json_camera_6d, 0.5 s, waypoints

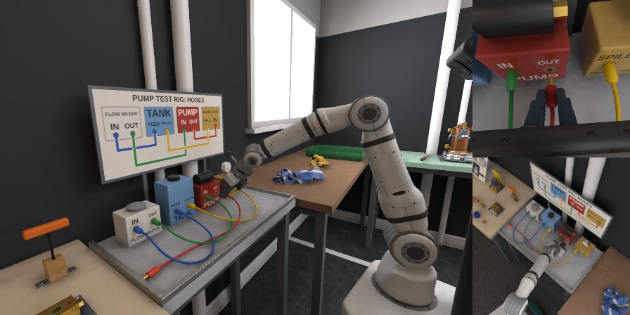R -48 147 929, -50 69 53, 59 -18 78, 15. Camera 391, -2 -98 -20
{"arm": {"position": [-0.048, 0.147, 0.929], "rotation": [-0.632, -0.705, 0.320, 0.595, -0.177, 0.784], "gripper": 0.015}}

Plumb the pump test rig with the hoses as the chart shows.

{"arm": {"position": [-0.070, 0.146, 0.945], "rotation": [-0.630, -0.708, 0.319, 0.595, -0.176, 0.784], "gripper": 0.000}}
